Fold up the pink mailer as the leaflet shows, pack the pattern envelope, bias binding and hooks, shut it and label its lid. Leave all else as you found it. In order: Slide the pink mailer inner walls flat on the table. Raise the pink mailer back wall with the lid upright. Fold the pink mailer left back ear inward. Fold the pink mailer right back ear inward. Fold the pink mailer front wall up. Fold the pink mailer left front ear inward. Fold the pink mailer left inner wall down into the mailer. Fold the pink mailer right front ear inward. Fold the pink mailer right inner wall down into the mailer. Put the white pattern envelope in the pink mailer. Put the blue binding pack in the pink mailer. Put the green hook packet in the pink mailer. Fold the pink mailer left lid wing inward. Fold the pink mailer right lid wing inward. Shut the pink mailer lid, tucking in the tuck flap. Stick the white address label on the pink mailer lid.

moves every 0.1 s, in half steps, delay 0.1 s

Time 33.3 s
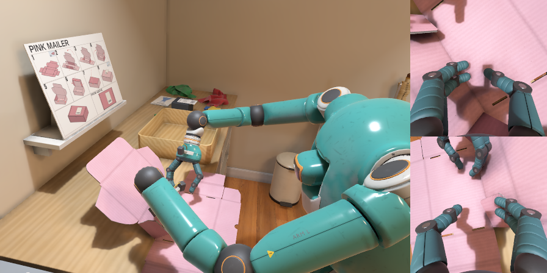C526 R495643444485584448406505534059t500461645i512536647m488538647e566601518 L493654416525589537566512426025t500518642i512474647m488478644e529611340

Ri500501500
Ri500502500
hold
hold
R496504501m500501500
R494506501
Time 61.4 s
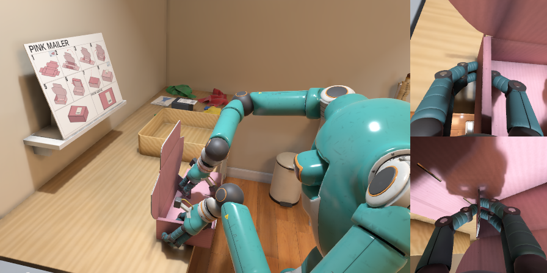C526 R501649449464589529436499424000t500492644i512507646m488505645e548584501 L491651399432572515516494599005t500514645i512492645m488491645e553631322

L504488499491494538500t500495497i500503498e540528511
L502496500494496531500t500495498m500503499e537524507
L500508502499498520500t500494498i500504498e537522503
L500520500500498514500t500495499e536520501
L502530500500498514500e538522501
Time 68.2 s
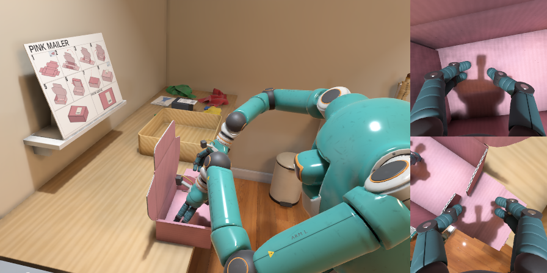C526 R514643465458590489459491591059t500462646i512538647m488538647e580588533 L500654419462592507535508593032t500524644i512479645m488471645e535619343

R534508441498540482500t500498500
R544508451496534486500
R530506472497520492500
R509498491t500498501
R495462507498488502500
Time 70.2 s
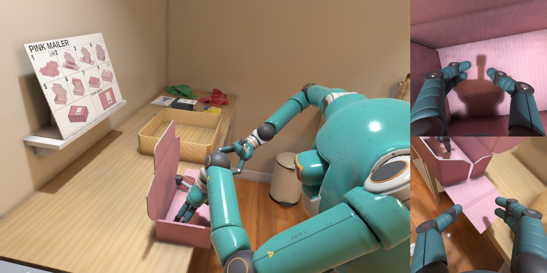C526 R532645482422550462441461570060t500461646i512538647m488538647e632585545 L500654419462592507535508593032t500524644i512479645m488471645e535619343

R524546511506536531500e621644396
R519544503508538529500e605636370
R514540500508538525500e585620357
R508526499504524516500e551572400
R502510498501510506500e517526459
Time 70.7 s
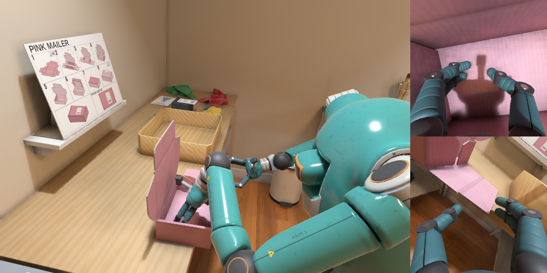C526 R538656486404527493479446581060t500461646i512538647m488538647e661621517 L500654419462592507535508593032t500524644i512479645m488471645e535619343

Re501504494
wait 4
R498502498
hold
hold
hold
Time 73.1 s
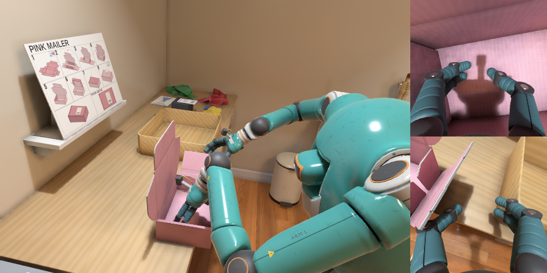C526 R521638491427568502484480597058t500461645i512538647m488535647e619600541 L500654419462592507535508593032t500524644i512479645m488471645e535619343

R464454471486518476500m500504500
R468458458489518479500m500502500
R471462450489518481500
R470470446490520483500t500499501
R468476444490520485500
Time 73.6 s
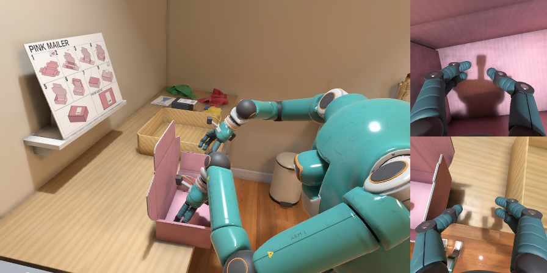C526 R513627481443582505498492600059t500462645i512538647m488538647e594600536 L500654419462592507535508593032t500524644i512479645m488471645e535619344

R468480444490520485500
R470486442490520485500e417502441
R474492441493516495500e436504448
R480500442497510506500e457512455
R483516448500504512500e477520465
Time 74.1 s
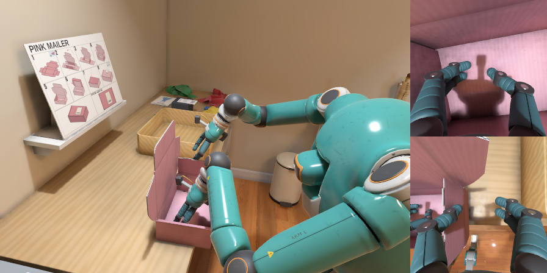C526 R507623466451587507514499599059t500461646i512538647m488538647e571603521 L500654419462592507535508593032t500524644i512479645m488471645e535619343

R481530452502502514500e488524471
R480542460502500514500t500497500
R483548468502500512500
R488534484t500495500
hold
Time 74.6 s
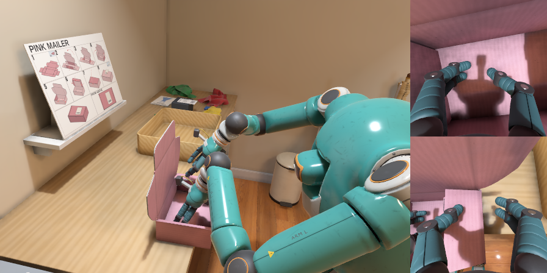C526 R503631455442581509515500599058t500463645i512538647m488538647e568609513 L500654419462592507535508593032t500524644i512479645m488471645e535619343

R496504501t500496500
hold
R496506499t500503500i500496500m500496500
R493518495500500500500t500504500i500495500m500495500
R489530493500500502500t500505500i500495500m500495500
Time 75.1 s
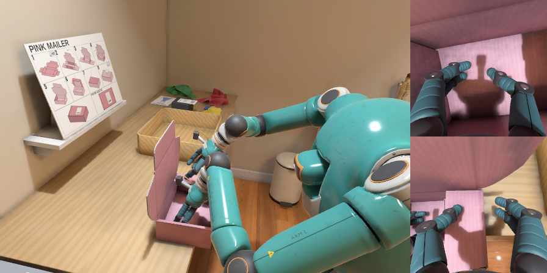C526 R502632455442581508515500599057t500462645i512536647m488537647e568610513 L500654419462592507535508593032t500524644i512479645m488471645e535619343

R487538496t500505500i500496500m500496500
R488540498t500507499i500495499m500495499
R490542503t500515497i500488497m500488497e508510501
R491540507502500498500t500518496i500485497m500485497e506506503
R489538510505502495500t500497501i500503501m500503501e502504498
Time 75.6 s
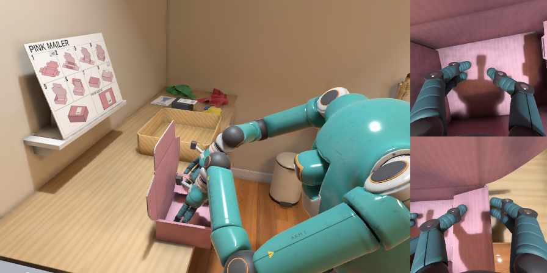C526 R500642454441580508515501599037t500472644i512526645m488526645e571614512 L500654419462592507535508593032t500524644i512479645m488471645e535619343

R489536506509500493500t500491502i500508502m500508502
R488538502515500490500t500488503i500510502m500510502
R492536499522502487500t500496501i500496500m500496500
R496528499523502489500i500494500m500494500
R496520501519500491500t500507499i500495499m500495499
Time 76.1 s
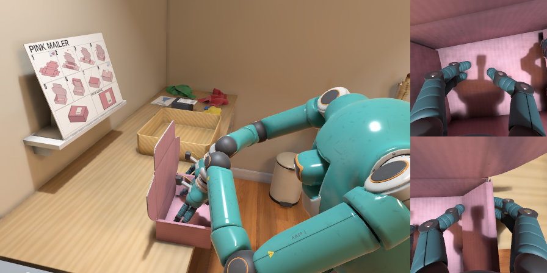C526 R499650455448583520515487598046t500465646i512529647m488529647e568614508 L500654419462592507535508593032t500524644i512479645m488471645e535619343

R497512505511500494500t500507499
R499506506t500508499i500498499m500498499
R499504508t500506499i500498500m500498500
R499504508t500506499i500498500m500498500
Rt500506499i500498500m500498500
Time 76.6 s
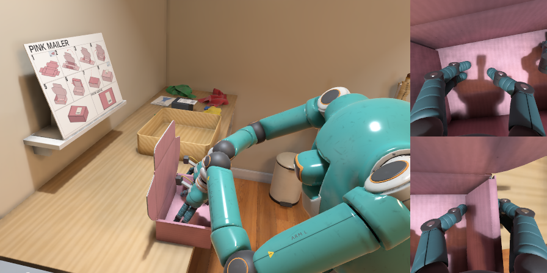C526 R499652456450583525515480597037t500471645i512525646m488525646e566614505 L500654419462592507535508593032t500524644i512479645m488471645e535619343

Ri500498500m500498500
Rt500505499i500498500m500498500
Rt500505499i500498500m500498500
Rm500498500
Rt500506499
Ri500499500
Ri500499500m500499500
Rt500506499i500499500m500499500
Ri500499500m500499500
Ri500499500
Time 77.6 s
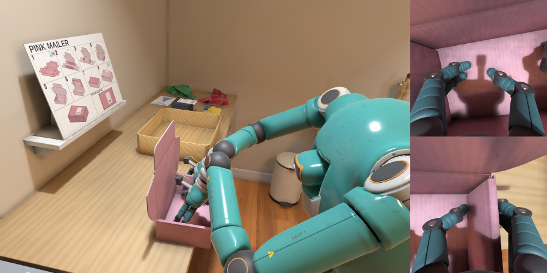C526 R499652456450583525515480597030t500474645i512521646m488521646e566614505 L500654419462592507535508593032t500524644i512479645m488471645e535619343

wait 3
R499502504489500506500t500505499
R501504504477500509500t500499501i500498501m500498501
R501502504481500509500i500502501m500497501
Rt500499500m500496500
Ri500502500m500495500
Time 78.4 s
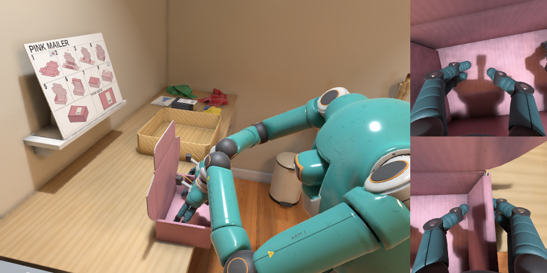C526 R499652456446583516515491598029t500473646i512520646m488519647e570616509 L500654419462592507535508593032t500524644i512479645m488471645e535619343

R496502501m500495500
Rt500506498i500496499m500497499
Rt500517495i500488497m500490496
Rt500527490i500481493m500483492
Rt500526489i500482492m500480490
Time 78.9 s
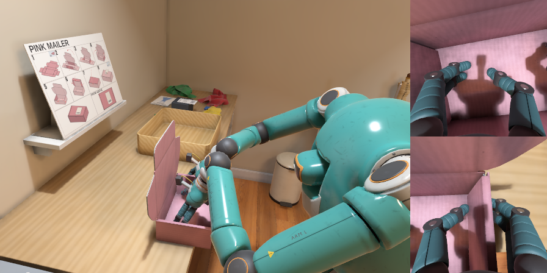C526 R499652456446582516515492598023t500476645i512517646m488515646e571616509 L500654419462592507535508593032t500524644i512479645m488471645e535619343

Rt500526489i500482493m500478490
Rt500523490i500482493m500478490
Rt500518492i500483493m500479491
Rt500512495i500483493m500479491
Ri500483493
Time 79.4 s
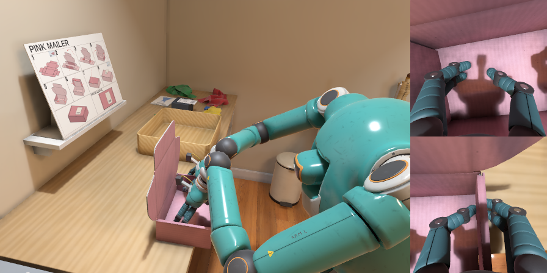C526 R499653457446582516516491598004t500489641i512511644m488510644e571616510 L500654419462592507535508593032t500523644i512479645m488471645e535619343

Rt500512495m500479490
R499500490498498502500t500510496i500487495m500484493
R499496490498498514500t500505499i500491497m500488495
R501492492498498527500t500502500i500493498m500490496e537530505
R501488494497496535500t500500501i500494498m500492497e553546503
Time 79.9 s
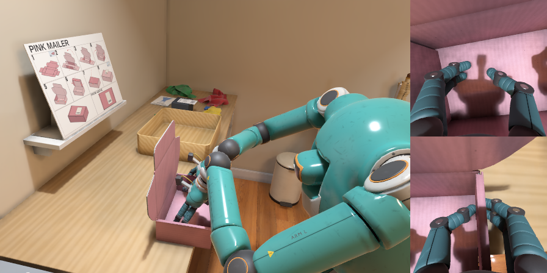C526 R499652457441579516517492598005t500488643i512510645m488509645e572617510 L500654419462592507535508593032t500523644i512479645m488471645e535619343

R499486496497496537500t500499500m500493497e559548500 L499522494
R499484496497498537500t500498500i500496498m500492496e560546496 L501488494t500502501i500496501m500503501
R499486496497498537500t500501500i500494498m500489496e561542491 L503448494t500510501i500489501m500496501
R502500500500500528500t500501500i500498499m500493498e555534490 L504412497t500516501i500484501m500489501
R504518501503500520500t500503500i500500501e545528488 L508402499
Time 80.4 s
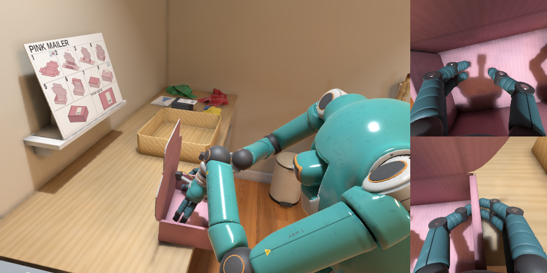C526 R499648457419557513516500599006t500484644i512507644m488507645e587628510 L500646418463593506535508593040t500528645i512473646m488471646e533617344

R500534502502500516500e540528486 L506404499
R500542502502500514500t500505498m500497499e543530488 L504414499e465448513
R501544504504500512500i500499500e537524491 L502446502e472456504
L498482500
hold
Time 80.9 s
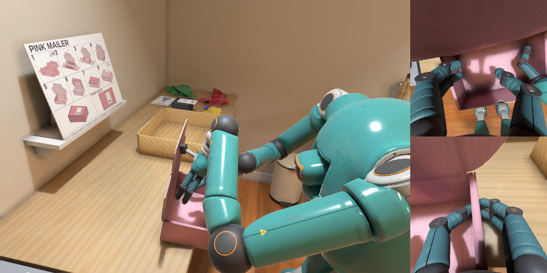C526 R499648457416553513515500599006t500485644i512508645m488508645e593633507 L502626417463593506535508593059t500539645i512463647m488463646e526605347

hold
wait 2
L494500503
L493500505
hold
hold
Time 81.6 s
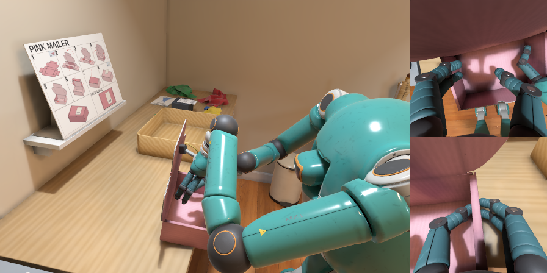C526 R499648457417554513515499599006t500484644i512508645m488508645e592633507 L502626417463593506535508593059t500539645i512462647m488463646e526605347

hold
R497538505501502504500t500506498i500497499m500494498e525518488
R493534505499502492500t500515494i500491496m500487495e515520480 L497498496500504500500t500504500i500496500m500496500
R491524505500502488500t500523489i500484492m500481491 L501484476494530499500t500513500i500487500m500487500e483462454
R492514503501502490500t500523488m500480490 L505470451488556498500t500520500i500480500m500480500e474420413
